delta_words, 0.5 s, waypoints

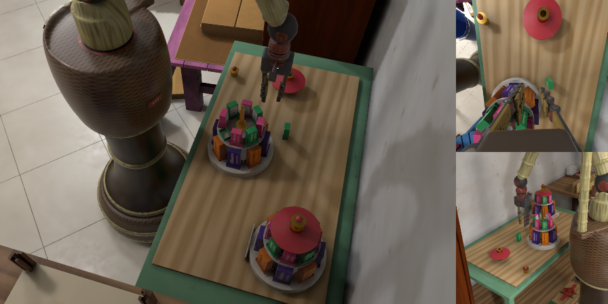R 147 1029 894, -1 100 0, 98 1 -22, 34. Base. Camera 1986, 0 84 54, 100 0 0

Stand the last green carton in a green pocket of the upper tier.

R right 62 down 95 near 38 ccw 2 tipright 1 B500500500
